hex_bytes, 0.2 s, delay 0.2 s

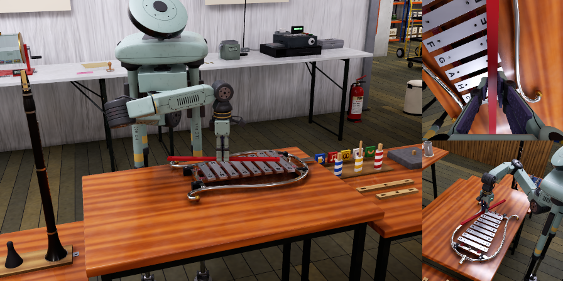R 31 606 1448, 0 100 0, -7 0 -100, 17. Base. Camera 719, -1 35 94, 100 2 0

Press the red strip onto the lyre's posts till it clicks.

96970582680880A651EFC800800800
